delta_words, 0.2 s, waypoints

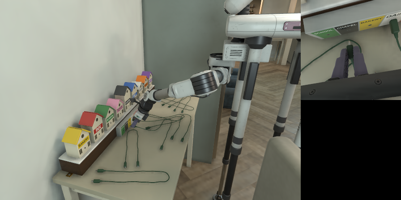R -116 589 989, -48 86 16, 32 0 95, 12. Base. Camera 642, -1 40 92, 100 3 0

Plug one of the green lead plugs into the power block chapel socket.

R left 11 down 13 away 5 tipaway 0 close 12 B500500500
